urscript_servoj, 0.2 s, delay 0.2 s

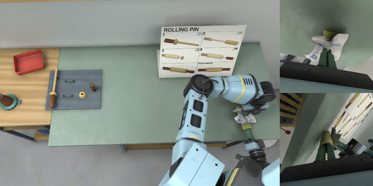R joints 13 -1 -34 97 28 -20 16, 448 84 42, 71 68 -19, -38 60 71, 7. L joints 87 28 -90 81 88 -79 -85, 496 129 63, -13 -14 -98, 69 -73 1, 3. Torso joints 490. Base. Camera -76 362 1097, 29 23 -93, 63 -78 0
servoj([0.2234, -0.0184, -0.5932, 1.6843, 0.4959, -0.3443, 0.2724]) # right
rq_move(239) # right
servoj([1.5269, 0.4950, -1.5637, 1.4151, 1.5302, -1.3725, -1.4806]) # left
rq_move(247) # left
set_torso([0.490])
set_base([0.000, 0.000, 0.0000])

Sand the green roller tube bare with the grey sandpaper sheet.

servoj([0.2233, -0.0209, -0.5903, 1.6851, 0.5046, -0.3459, 0.2807]) # right
rq_move(204) # right
servoj([1.5205, 0.4903, -1.5670, 1.5053, 1.5109, -1.3733, -1.3849]) # left
rq_move(241) # left
set_base([0.000, 0.000, 0.0001])
